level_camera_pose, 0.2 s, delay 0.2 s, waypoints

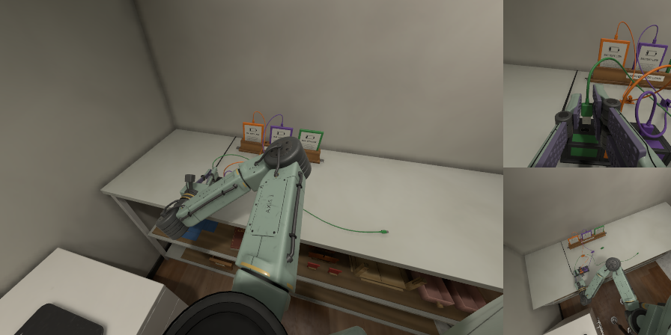R -160 460 492, 25 10 96, 97 -9 -24, 15. Base. Head -20 41. Camera 544, 0 66 75, 100 0 0
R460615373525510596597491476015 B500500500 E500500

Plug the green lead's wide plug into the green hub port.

R460616373525511596597491476000 B500500501
